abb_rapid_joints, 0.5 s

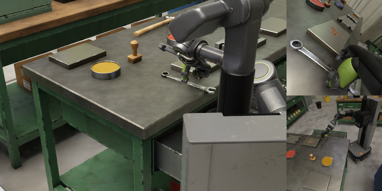R joints 108 1 68 44 81 75 -92, 675 1 844, 11 11 -99, 76 -65 1, 23, tips 19 24 98, 20 76 98, 7 50 71, -12 46 63, -26 44 58. Torso joints 578. Camera -653 188 1505, 88 -1 -48, -2 -100 -1
MoveAbsJ [108.0,1.1,68.4,44.0,80.8,75.4,-92.3], vmax, fine, tool0;
g_MoveTo 23.0;
Set_thumb [18.5,23.9,97.6];
Set_index [20.0,76.0,98.0];
Set_middle [6.6,50.1,71.0];
Set_ring [-11.7,46.1,63.3];
Set_little [-26.2,43.8,58.3];
Set_torso [577.5];

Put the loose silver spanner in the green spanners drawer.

MoveAbsJ [106.8,1.3,67.7,44.8,80.2,74.3,-91.0], vmax, fine, tool0;
g_MoveTo 23.3;
Set_thumb [18.6,23.7,98.4];
Set_index [19.9,76.2,98.0];
Set_middle [6.6,50.1,71.1];
Set_ring [-11.7,46.1,63.5];
Set_little [-26.1,43.8,58.4];
